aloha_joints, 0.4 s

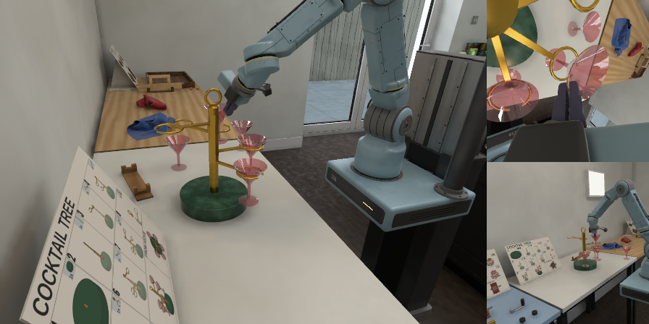R joints -20 20 -25 113 -52 42 -12, 546 -104 259, 27 -53 -81, 40 -70 59, 3. Torso joints 515. Camera 797 760 524, -30 -85 -43, -95 31 3
[-0.341, 0.349, -0.432, 1.971, -0.899, 0.737, -0.210, 0.04, 0.515]

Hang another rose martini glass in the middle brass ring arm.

[-0.356, 0.423, -0.457, 2.028, -0.935, 0.611, -0.059, 0.00, 0.515]
